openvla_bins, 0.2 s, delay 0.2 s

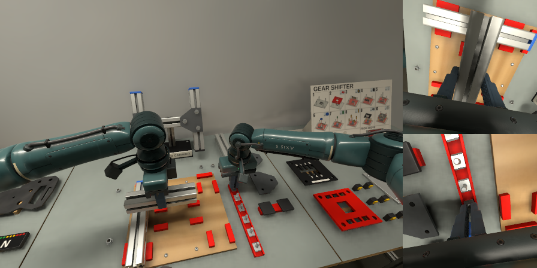R 114 176 605, 0 81 59, -98 11 -15, 6. L -104 163 457, 0 81 58, -19 -57 80, 40. Base. Camera 1381, 0 -81 -59

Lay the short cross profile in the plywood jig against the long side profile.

128 128 128 128 128 128 0 132 148 143 128 128 128 2 128 128 128
